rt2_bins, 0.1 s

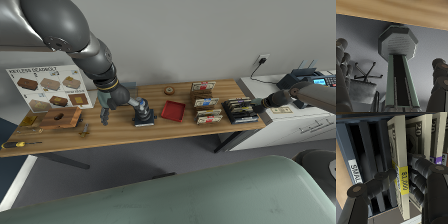R 472 -605 57, 36 10 -93, 93 -10 35, 6, tips 0 -1 142, 23 22 149, 0 23 149, -23 23 150. L 396 107 313, 0 0 -100, 0 -100 0, 126, tips 0 76 145, 23 -74 147, 0 -74 147, -23 -74 147. Base. Camera 125 -15 678, 57 -10 -82, -18 -98 0

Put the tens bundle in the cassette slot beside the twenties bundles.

0 128 128 128 128 128 128 249 128 122 130 128 132 129 128 132 128 128 132 128 128 128 128 128 128 128 0 128 128 128 128 128 128 128 128 128 128 128 128 128 128 128
